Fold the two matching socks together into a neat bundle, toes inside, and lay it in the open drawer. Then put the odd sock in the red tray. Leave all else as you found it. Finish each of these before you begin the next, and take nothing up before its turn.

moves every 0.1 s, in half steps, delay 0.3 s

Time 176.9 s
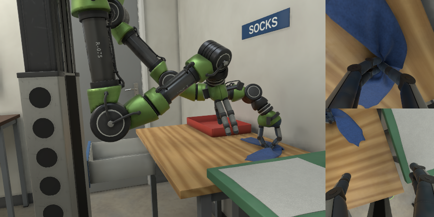C507 R551541444521598500500500400126t500425645i512574646m488574647e465526408 L610577495500600500588500453000t500505644i512496647m488496647e510505512

L498418500
L498412500
L498424500
L498444500
L498468500
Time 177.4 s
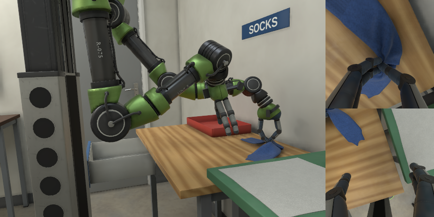C507 R551540444521598500500500400126t500425645i512574646m488574647e465526408 L610568495500600500588500453000t500505644i512496647m488497646e508507512

hold
hold
hold
hold
hold
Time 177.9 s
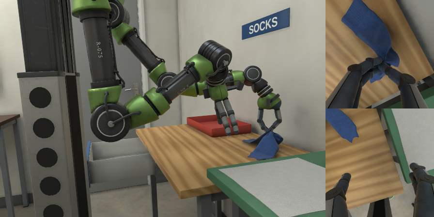C507 R551540444521598500500500400126t500425645i512574646m488574647e465526408 L610558495500600500588500453000t500505644i512496647m488497646e508507512

hold
L496488506
L494474512
L492450520
L487428528
L485404538
L481388548
L479378552
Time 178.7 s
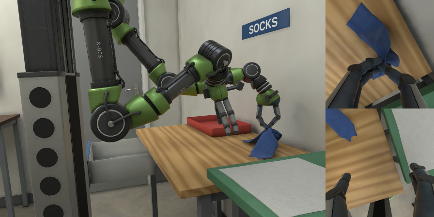C507 R551541444521598500500500400126t500425645i512574646m488574647e465526408 L609552498500600500588500453000t500505644i512496647m488497646e508507513

L479378554
L477384560
L475396568
L468418581
L464438595
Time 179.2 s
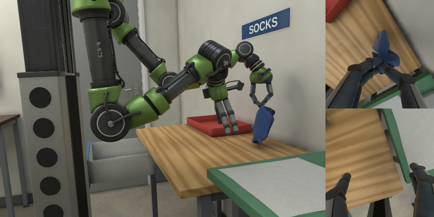C507 R551541444521598500500500400126t500425645i512574646m488574647e465526408 L605527509500600500588500453000t500505644i512496647m488497646e510506517

L458460609
L454474619
L452484625
L451486627
L451488627
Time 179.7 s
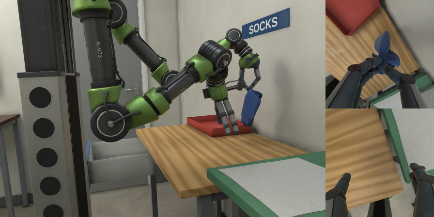C507 R551541444521598500500500400126t500425645i512574646m488574647e465526408 L598515529500600500588500453000t500505644i512496647m488497646e510505527

L452488625
L452492625
L452496623502500500500
L456510617
L458526607504500498500
